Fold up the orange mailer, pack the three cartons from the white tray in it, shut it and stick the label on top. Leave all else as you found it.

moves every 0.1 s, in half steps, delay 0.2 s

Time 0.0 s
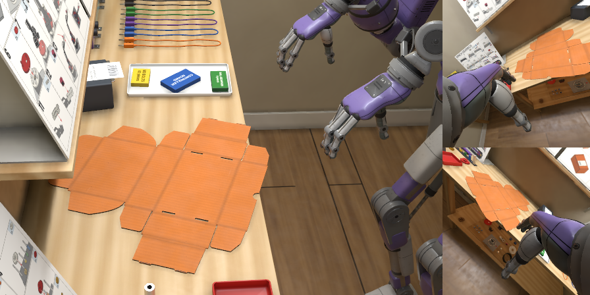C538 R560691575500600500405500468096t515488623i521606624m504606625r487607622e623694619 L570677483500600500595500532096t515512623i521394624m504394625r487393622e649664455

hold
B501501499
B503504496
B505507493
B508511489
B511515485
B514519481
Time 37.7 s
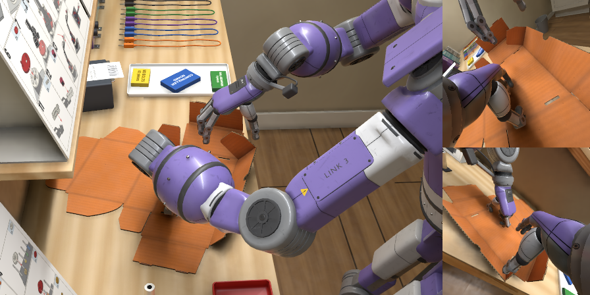C538 R515704519503600505400503494088t515495625i521598625m504598625r488599622e583676574 L488731497498600498475497403033t516487607i516422607m506456574r490460566e529672423

R510538494496532498500
R512548492496524498500
R500556497499514498500
R486556502
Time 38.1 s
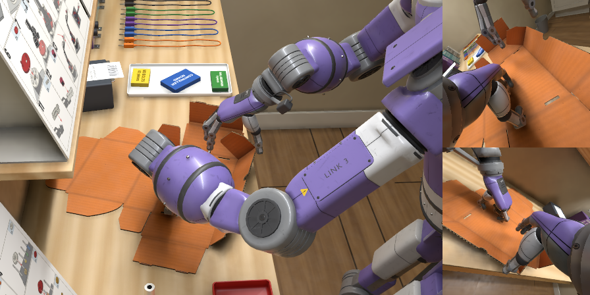C538 R517711517504600500402504520088t515495625i521599625m504598625r488599622e587682568 L488731497498600498475497403033t516487607i516422607m506456574r490460566e529672423

R473548505500500500500 Li498498506
R464534507
R464520507e483494499
R467518508
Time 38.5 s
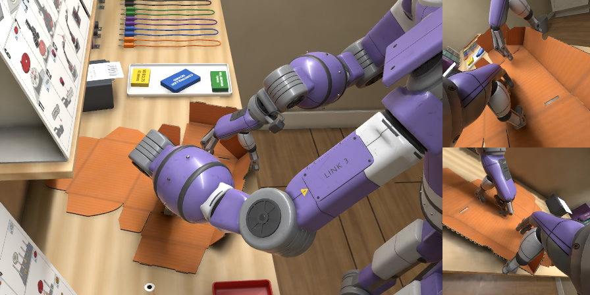C538 R515721518504600499403504523091t515493624i521599625m504598625r488599622e590684565 L488731497498600498475497403033t516487607i516422607m506456574r490460566e529672423

R476520505t500505501
R486524502
R502530499498500494500 Lt504505498i497498506
R511534498498500489500t500502500
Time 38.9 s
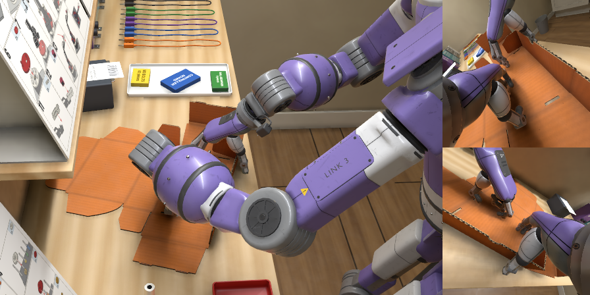C538 R510725519504600499403504523089t515494624i521599625m504598625r488599622e587684565 L488731497498600498475497403033t517487607i516422607m506456574r490460566e529672423

R514534498
Rm501498502
R507532499m501496503 Lt503505499
Ri500496501m501495504
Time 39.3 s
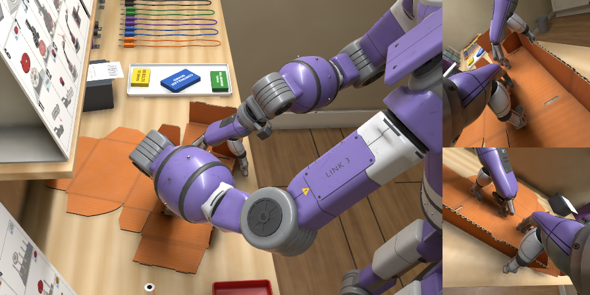C538 R511726519504600499403504523091t515496624i521601625m503602623r488599622e588684564 L488731497498600498475498403033t517487608i516422607m506456574r490460566e529672423

R506530500498500486500m501494504
Rt500500501i500496501m501493504
Rt500499500i500496501m501493504
Rm501492504
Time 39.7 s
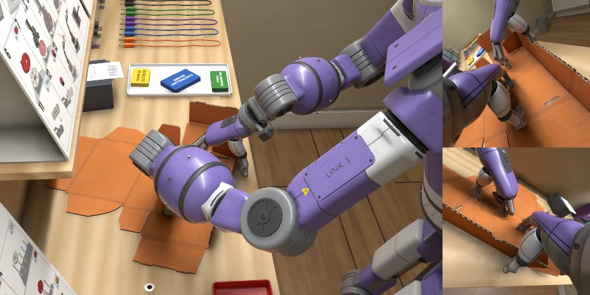C538 R511726519503600500403503523090t515496624i521600625m504602623r488599622e588684564 L488731497498600498476497403033t516487608i516422607m506456574r490460566e529672423

R507532499m501492504
Rm501492504 L500536484495498497500
Rm501491504 L503520492499498496500t502504499i498499505
L503494495502492496500t500495499i500505502
